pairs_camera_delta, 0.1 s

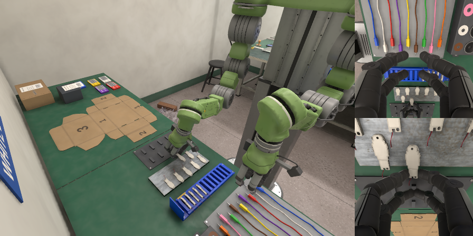R -11 145 829, -22 66 72, -72 39 -58, 10, tips 19 -13 146, 18 12 146, -18 6 143, -18 -6 143. L 213 188 554, -3 81 58, -75 37 -55, 17, tips 19 17 146, 18 -17 147, -18 -17 147, -18 17 147. Base. Camera 636, 2 -81 -59

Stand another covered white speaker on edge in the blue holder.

R: position x=+7 y=-10 z=-19 rotation rx=+1.5 ry=-7.7 rz=-7.3 grip=-10 thumb thumb_x=+0 thumb_y=+10 thumb_z=-5 index index_x=+0 index_y=-15 index_z=-6 middle middle_x=+0 middle_y=-8 middle_z=-4 ring ring_x=+0 ring_y=+9 ring_z=-4 | L: position x=+0 y=+0 z=+0 grip=+1 thumb thumb_x=+0 thumb_y=+0 thumb_z=+0 index index_x=+0 index_y=+0 index_z=+0 middle middle_x=+0 middle_y=+0 middle_z=+0 ring ring_x=+0 ring_y=+0 ring_z=+0 | base forward=+0 left=+0 turn_left=+0.0
